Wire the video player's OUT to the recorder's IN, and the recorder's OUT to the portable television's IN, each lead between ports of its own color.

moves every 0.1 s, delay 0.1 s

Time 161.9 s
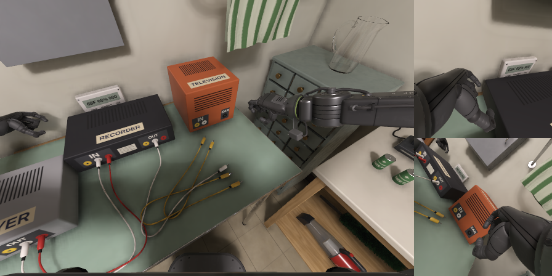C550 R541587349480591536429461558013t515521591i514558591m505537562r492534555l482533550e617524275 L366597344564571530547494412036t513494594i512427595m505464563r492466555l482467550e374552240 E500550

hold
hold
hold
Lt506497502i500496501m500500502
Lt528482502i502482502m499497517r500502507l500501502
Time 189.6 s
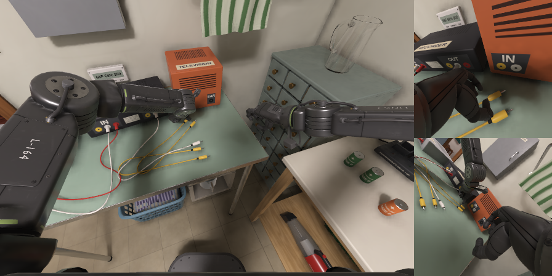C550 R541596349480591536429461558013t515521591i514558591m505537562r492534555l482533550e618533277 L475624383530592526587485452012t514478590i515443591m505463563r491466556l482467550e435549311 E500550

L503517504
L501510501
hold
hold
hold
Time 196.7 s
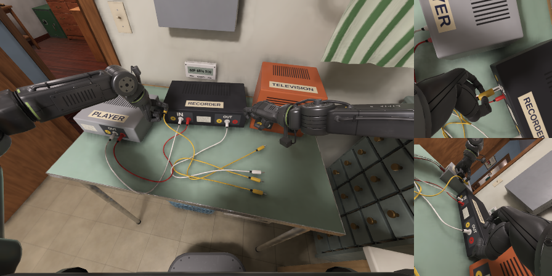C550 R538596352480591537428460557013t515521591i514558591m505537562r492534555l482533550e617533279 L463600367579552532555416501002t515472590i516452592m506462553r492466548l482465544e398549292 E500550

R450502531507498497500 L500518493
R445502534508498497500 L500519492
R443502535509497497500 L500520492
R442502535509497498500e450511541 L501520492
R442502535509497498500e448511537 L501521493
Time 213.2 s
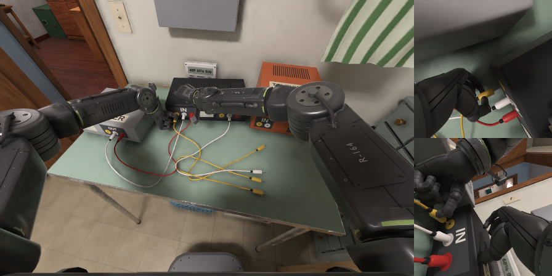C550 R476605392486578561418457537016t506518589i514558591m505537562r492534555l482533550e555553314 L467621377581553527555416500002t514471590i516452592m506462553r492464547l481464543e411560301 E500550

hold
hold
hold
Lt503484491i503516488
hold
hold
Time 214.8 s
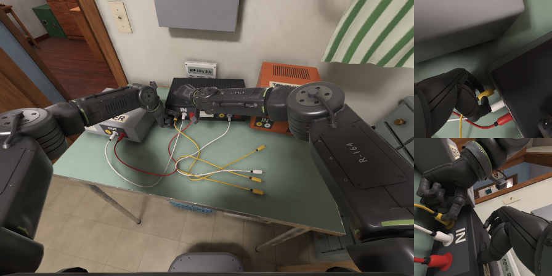C550 R476605392486578561418457537016t506518589i514558591m505537562r492534555l482533550e555553314 L468621380581553527555416500002t515471590i516452591m506462553r492464547l481464543e413561302 E500550

L501500506499501500500t503481488i504518486
L501500508
L501500509
L501500509
L501500510
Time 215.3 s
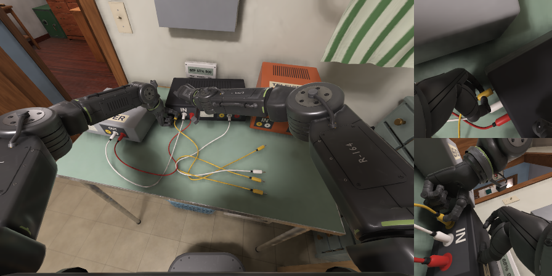C550 R476605392486578561418456537016t506518589i514558591m505537562r492534555l482533550e555554314 L468621382581553526555416501001t513471589i515452591m506462553r492464547l481464543e415561304 E500550

L502500510
hold
L501500506
hold
L501500506500500500500
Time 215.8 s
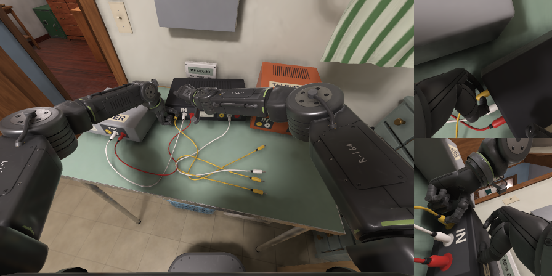C550 R476605392486578561418456537016t506518589i514558591m505537562r492534555l482533550e555554315 L468621384581553526555416501001t512470589i515451592m506462553r492464547l481464543e417562305 E500550

hold
hold
L501500505
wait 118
L501500502t504487493i503515491
L501500500t501496498i501505498
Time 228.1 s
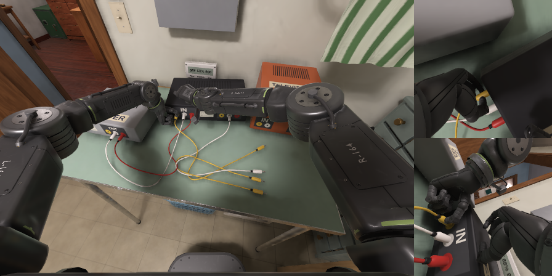C550 R476605392486578561418456537016t506518589i514558591m505537562r492534555l482533550e555554315 L468621384581553526555416502001t511470589i515451592m506462553r492464547l481464543e417562305 E500550

L501500498t500501500i500499500
L501500498t500502500
Rt509495501 Lt500502500i500499500
Rt509495501 L501501498t500503500i500499500
Lt500506501i499494499m500501502r500500501l500500501
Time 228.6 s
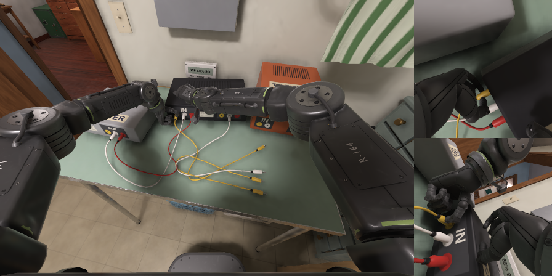C550 R476605392486578561418457537017t507518589i514558591m505537562r492534555l482533550e555553314 L468621383581553526555416501004t511472589i515449592m506462553r492464547l481464543e416561304 E500550

R501507499t508495501 L500499498t502505501i499493499m500501505r500500503l500501503
R501503499t511494501 L496492496t502504501r500501503l501502504
R502498498t508495501 L494484491t502502501i500498500m500500505r500502505l501502505
R504490496t511494501 L497477482501502501500i500501500m500500505r500501503
R507483493t508495501 L502474474503504502500t501501500i500501500r499499503l500501503
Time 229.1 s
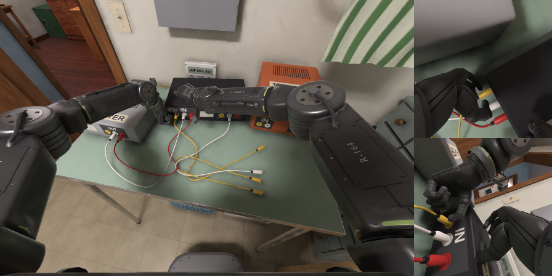C550 R476604392486578561418457537017t509518589i514558591m505537562r492534555l482533550e556552314 L467619381581553526555416501013t513478590i514442591m506463558r492465551l482466547e414560303 E500550

R509481492502499501500t506497500 L507480474506510504500t501500500r500500502
R510483492504497500500t499505500 L509489478509514506500r500500502e487487493
R508488493506495500500t498508500 L511496482511518507500
R507492495507494499500 L513499483512520508500m500500501
R505495495508493499500t499504500 L515500480512520508500r500501501
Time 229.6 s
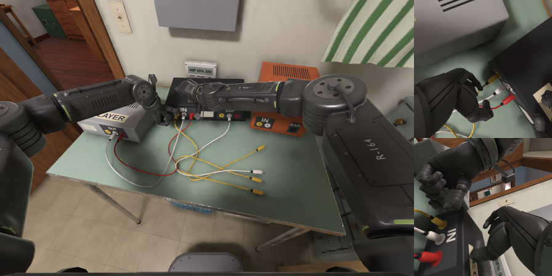C550 R479598389484576563417455533017t516517590i514558591m505537562r492534555l482533550e562549313 L469612372580556520559420486013t514478591i514443591m506463562r492466555l482467550e406554299 E500550

R505496495508492499500 L518499478512520508500
R505497495508492499500 L520500475512520508500
R505496496508492499500 L521500474512520508500
R505497496508492499500 L521500473512520508500
R505496495508492499500 L521500473512520508500
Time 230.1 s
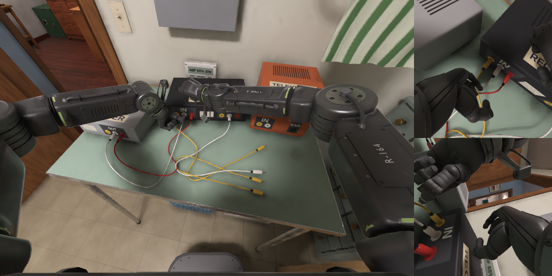C550 R481596388478569569414453519013t515521590i514558591m505537562r492534555l482533550e568554312 L476611363577563507559432456013t514478591i514443591m506463563r492466556l482467550e404552297 E500550

R506497495508492498500 L521500472512520508500
R506497495508493498500 L522499472512520508500e501493502
R506497495508493499500 L522500472512520508500
R506496495508492499500 L522500472512520508500
R506496494508492499500 L521500472512520508500
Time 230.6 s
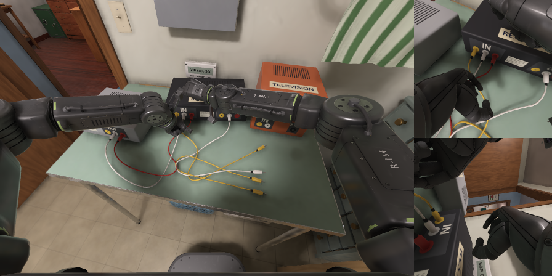C550 R482594387472562573411454505013t515521590i514558591m505537562r492534555l482533550e573559311 L485611352570572498551449430013t514478591i514443591m506463563r492466556l482467550e404551297 E500550

R507496495509492499500 L521500472512520508500
R507496494509492499500 L522500472512520508500
R508497494508493498500 L522500472512520508500
R507496494508493498500 L521500473512520508500e509496506
R507496494508492499500 L519500475512520508500e509495506
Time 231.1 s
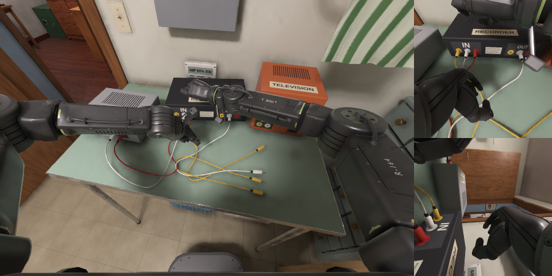C550 R485592385464553577411456489013t515521590i514558591m505537562r492534555l482533550e578564309 L493611341559580493533468411013t514478591i514443591m506463563r492466556l482467550e406550299 E500550

R507496494508492499500 L516500479512520507500e508494505
R508496494508492499500 L514501482512520507500
R508496494508492499500 L513502483512519508500
R508496494508493498500 L513504483512519508500
R507497494508493499500e505513494 L515510480511517507500
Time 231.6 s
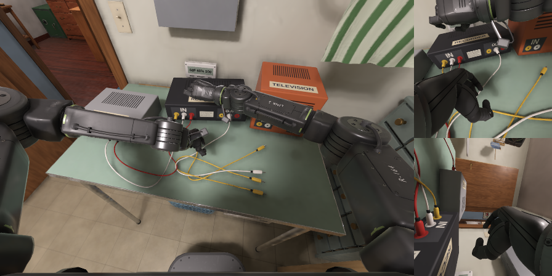C550 R487589383457546578412459475013t514521590i514558591m505537562r492534555l482533550e582569306 L500612333548588492509486401013t514478591i514443591m506463563r492466556l482467550e410548301 E500550

R506497494507494499500e504511495 L516515479509516506500
R505498496505495499500e502510496 L513516482507513505500
R504498497504496499500e502506497 L508514489505509504500
L504509494503505502500
hold
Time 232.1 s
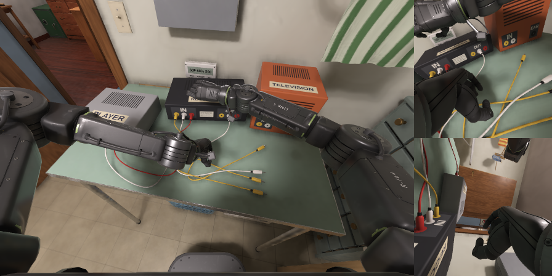C550 R490588381451539578414463464013t514521590i514558591m505537562r492534555l482533550e583573305 L505616326538592494489499401013t514478591i514443591m506463563r492466556l482467550e414550304 E500550

L500502499501501500500
hold
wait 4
L500500498
hold
hold
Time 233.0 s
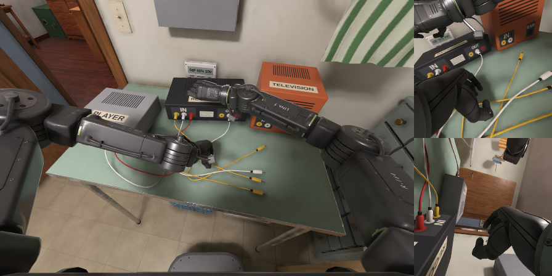C550 R490588381450539578414464463013t514521590i514558591m505537562r492534555l482533550e584573304 L505617326537593495487500401013t514478591i514443591m506463563r492466556l482467550e414551304 E500550

hold
B500500499
B497496489
L500501499 B491489472
B485483456
B483481449
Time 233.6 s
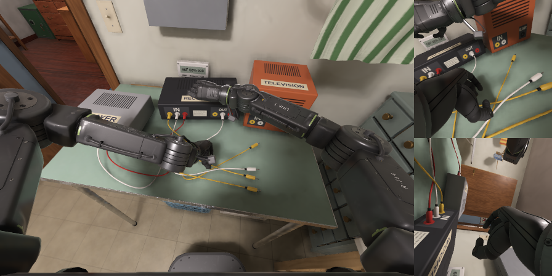C550 R490588381450539578414464463013t514521590i514558591m505537562r492534555l482533550e582573306 L505617326538592495487500401013t514478591i514443591m506463563r492466556l482467550e413551302 E500550

B485483453
B489488466
B495494485
hold
hold
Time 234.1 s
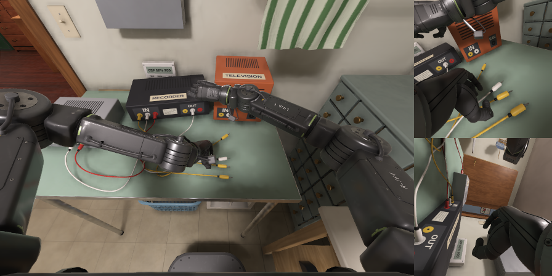C550 R490588381450538578415464463013t514521590i514558591m505537562r492534555l482533550e583573305 L505617326537593495487500401013t514478591i514443591m506463563r492466556l482467550e414551304 E500550

hold
hold
hold
hold
hold
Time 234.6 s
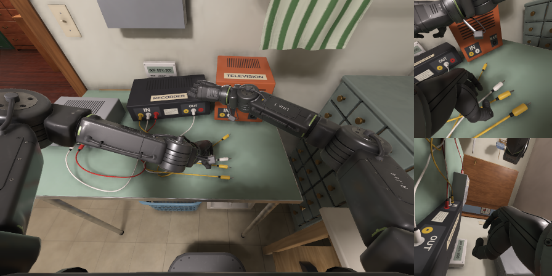C550 R490588381450539578414464463013t514521590i514558591m505537562r492534555l482533550e583573304 L505617326537593495487500401013t514478591i514443591m506463563r492466556l482467550e414551304 E500550

L505504499
L512509498
L520516497
L525521497
L524525497
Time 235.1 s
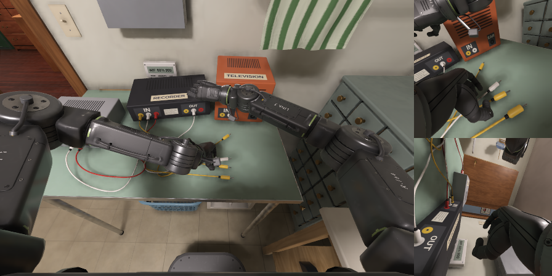C550 R490588381450539578414464463013t514521590i514558591m505537562r492534555l482533550e584573304 L509621326537593495486500401013t514478591i514443591m506463563r492466556l482467550e417553305 E500550

L520527497e522520506
L513523498e516514504
L507518499e510510502
L502511499e504508500
Le502504500
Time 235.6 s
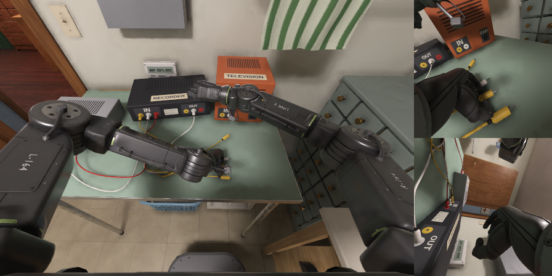C550 R490588381450539578414464463013t514521590i514558591m505537562r492534555l482533550e584573305 L515629326538593496487501401013t514478591i514443591m506463563r492466556l482467550e426561308 E500550

L500508499
Li500500502
hold
hold
Li499501502
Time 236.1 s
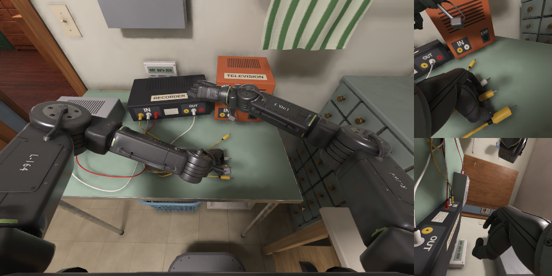C550 R490588381450539578414464463013t514521590i514558591m505537562r492534555l482533550e584573305 L515629326538593497487502401013t514478591i515442591m506463563r492466556l482467550e426561308 E500550

L501504498
L501499498
L495495499
L485493501
L480493502
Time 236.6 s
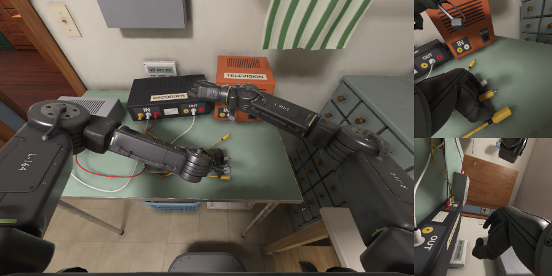C550 R490588381450539578414464463013t514521590i514558591m505537562r492534555l482533550e583573304 L515628325537593496487501401012t514478591i514443593m506463563r492466556l482467550e425560308 E500550

Li500500499
L492498500
hold
hold
hold
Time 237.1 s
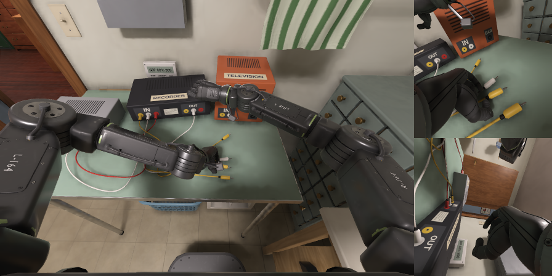C550 R490588381450539578414464463013t514521590i514558591m505537562r492534555l482533550e583573304 L510626326537593495487500401012t514478590i514443592m506463563r492466556l482467550e420558306 E500550

L498506499
L498511499500501500500
L504513499
L512511499e514507504
L516507498e516502506
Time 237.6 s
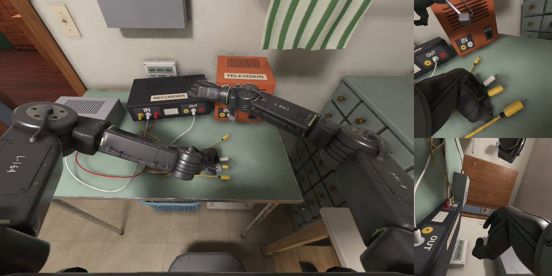C550 R490588381450539578414464463013t514521590i514558591m505537562r492534555l482533550e584573304 L510629326537593495486500401012t514478590i514443592m506463563r492466556l482467550e420560306 E500550

L514504498i500499500e515501505
L509502498e509501503
Le504502501
hold
hold
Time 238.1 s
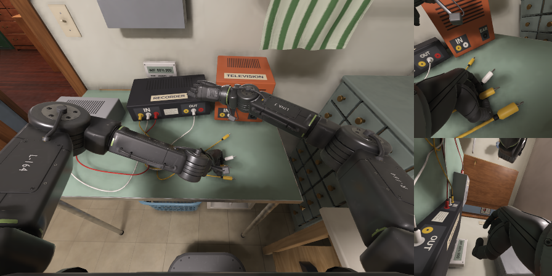C550 R490588381450539578414464463013t514521590i514558591m505537562r492534555l482533550e583573304 L515630326537593495486500401013t514478590i514443592m506463563r492466556l482467550e425561307 E500550

hold
hold
Lt500497500i500503500
Lt500495500i500505500
hold
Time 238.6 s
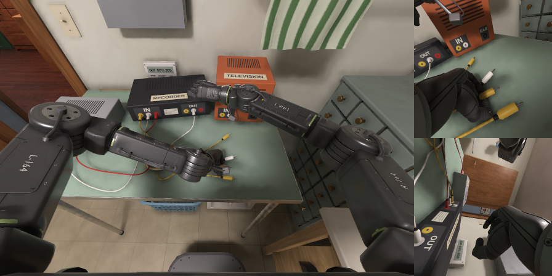C550 R490588381450539578414464463013t514521590i514558591m505537562r492534555l482533550e584573304 L515630326537593495486500401011t514477590i514444592m506463563r492466556l482467550e425561307 E500550

Li501505500
Li501505500
Lt500499500i500505500
Lt500498500i500505500
Lt501499499i501504498
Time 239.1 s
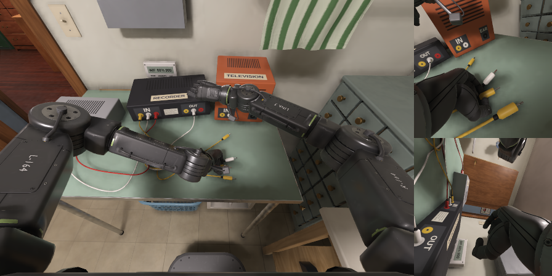C550 R490588381450539578414464463013t514521590i514558591m505537562r492534555l482533550e584573304 L515630326537593495486500401004t514473591i515450592m506463563r492466556l482467550e425561307 E500550

Lt501491495i502510494m500500498r500500498l500499499
Lt502485491i503515490m500500497l501500498
Lt502483491i503516490r500500497l501500498
Lm500500497l501500498
Lr500500498l501500498
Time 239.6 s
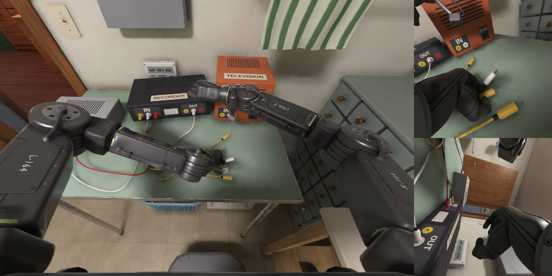C550 R490588381450539578414464463013t514521590i514558591m505537562r492534555l482533550e584573304 L515630326537593495486500401002t515472590i516452591m506463560r492466553l482467548e425561307 E500550

Lm500500497r500500498l500500498
Lt502483491r500500498l500500498
hold
Lm500500498r500500498l500499498
hold
L499496501
R500501499 L497488504i503516489m500500498r500499499l500499499
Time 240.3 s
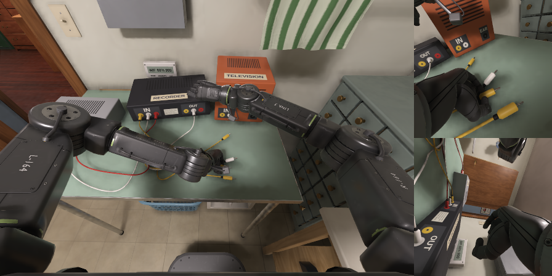C550 R490588381450539578414464463013t514521590i514558591m505537562r492534555l482533550e584573304 L515630326537593495486500401001t514472590i516452592m506463555r492467549l482466544e425561307 E500550

L492481511499499500500
R500502499 L485480519497495498500
R500503499 L479483528495491496500m500499499r499499499e480484494
R500503499 L473488537493486493500e478488492
R500503499 L468492544492482492500e478492491
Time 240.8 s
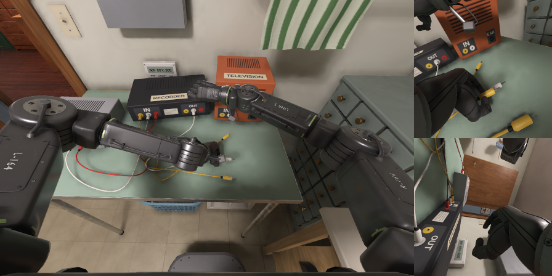C550 R490588381450539578414464463013t514521590i514558591m505537562r492534555l482533550e583574304 L511624331539592494490498401001t514472590i516452592m506463553r492466548l482465543e421556306 E500550

L463495550491480491500e480494491
R500502499501501499500 L461497552491479491500e481496491
R500502499 L462497551491479491500e486497493
R500502499 L467498543491479491500e490497495
R500503499 L475498532491480491500e493500496
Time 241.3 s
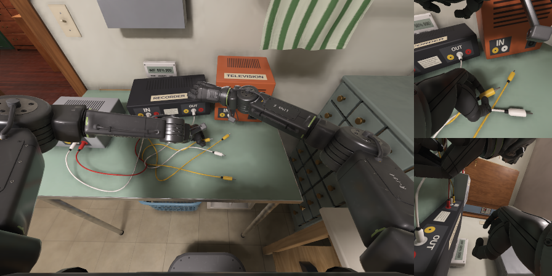C550 R490589381451539578414465463013t514521590i514558591m505537562r492534555l482533550e584574304 L497621351552586495516485402002t514472590i516452592m506462553r491465548l482465543e413554303 E500550

R500503499 L482499522491480491500e495503497
R500503499 L487500515491480491500e497505498
R500504499 L490501511490479491500e499506499
R500503499 L492501509490479491500e499505499
R500503499 L493501508490479491500e499504499
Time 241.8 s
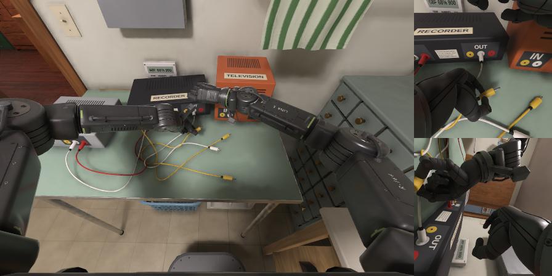C550 R490590381451538578414465463013t514521590i514558591m505537562r492534555l482533550e583574304 L489620361563577500539468414002t514472590i516452592m506462553r491465548l482465543e411555302 E500550

R500503498 L493501507491479491500e499504499
R500503499 L494501506491480491500
R500503499 L494501506491480491500
R500504499 L494500506490480490500
L494500505490479490500
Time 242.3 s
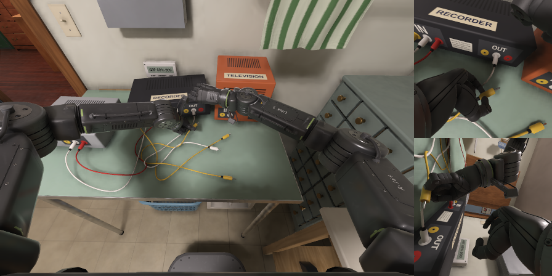C550 R490591381451539578414465463013t514521590i514558591m505537562r492534555l482533550e583575304 L487620365572569510556451433002t514472590i516452592m506462553r491465548l482465543e411557301 E500550

R500503499 L495500504490479491500
R500503499 L496501504490480491500
R500503499 L496501504490480491500e504502502
R500503499 L496501504491480491500
R500504499 L497501504491480491500
